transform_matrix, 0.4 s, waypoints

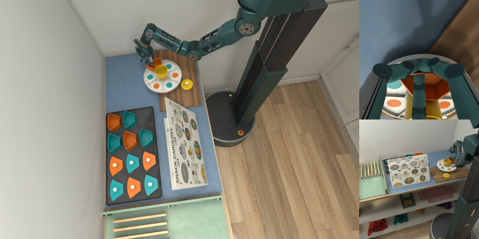R 576 -179 75, -7 4 -100, -100 -3 7, 0, tips 0 -7 151, 6 4 150, -10 6 152. Base. Camera 434 668 1117, 1 -37 -93, -99 14 -6
matrix: 0.032 -0.997 -0.068 0.576 -0.999 -0.035 0.037 -0.179 -0.040 0.067 -0.997 0.075; gripper: 0.000; thumb: 0.000 -0.007 0.151; index: 0.006 0.004 0.150; middle: -0.010 0.006 0.152
base: 0.000 0.000 0.000

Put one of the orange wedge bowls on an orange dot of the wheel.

matrix: 0.032 -0.997 -0.068 0.576 -0.999 -0.035 0.037 -0.179 -0.039 0.067 -0.997 0.077; gripper: 0.023; thumb: 0.000 -0.019 0.153; index: 0.017 0.010 0.153; middle: -0.017 0.010 0.153
